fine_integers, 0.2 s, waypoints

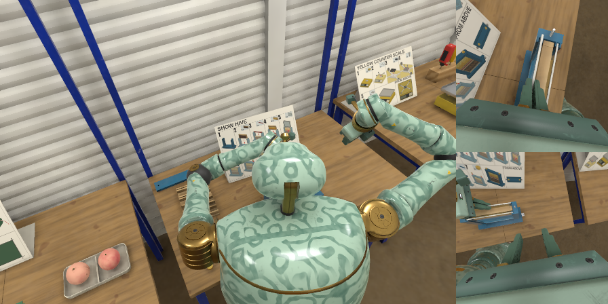R 387 -304 444, 44 -8 -90, 34 -91 25, 40. L 480 -126 229, 16 -45 -88, -94 -34 0, 3. Base. Camera -314 132 1139, 72 -1 -70, -10 -99 -9
38708,-30450,44430,28396,5856,6301,3973,48015,-12623,22899,22903,-16063,5788,345,0,0,0

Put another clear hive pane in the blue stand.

38682,-30408,44409,28393,5854,6309,3973,47930,-12680,22807,22964,-16038,5724,2045,5,42,-11
